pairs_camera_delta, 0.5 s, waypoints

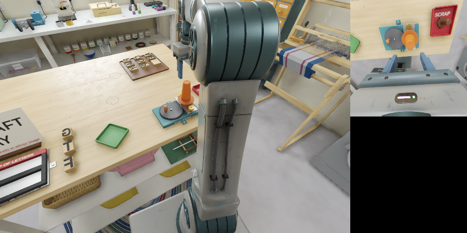R 52 -175 642, 0 68 73, 88 -35 33, 62. Base. Head -23 47. Camera 568, 0 -68 -73

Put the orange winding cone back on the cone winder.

position x=+2 y=+25 z=-35 rotation rx=-0.1 ry=+0.4 rz=+0.1 | base forward=+0 left=+0 turn_left=+0.0 | head pan=+0.1 tilt=-0.1
